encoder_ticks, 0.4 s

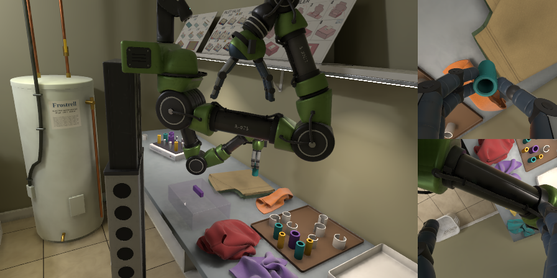R joints 29 79 128 20 115 -14, 233 -344 1479, 0 0 -100, 100 0 0, 126, tips 0 -75 146, 12 74 147, -12 74 147. L joints -12 11 122 -43 -114 -129, 490 200 1037, 0 -1 -100, 44 90 0, 22, tips 0 20 145, 12 -19 146, -12 -20 147. Torso joints 674. Base. Camera 37 -1031 1590, 15 94 -32, 99 -15 5
2378,2948,3508,2277,3355,1886,126,0,-75,146,12,74,147,-12,74,147,1908,2172,3439,1562,750,584,22,0,20,145,12,-19,146,-12,-20,147,674,0,0,2048

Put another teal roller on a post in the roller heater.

2377,2948,3508,2277,3355,1887,126,0,-75,146,12,74,147,-12,74,147,2068,2075,3571,1577,752,521,7,0,9,142,12,-12,144,-12,-10,144,674,0,0,2048
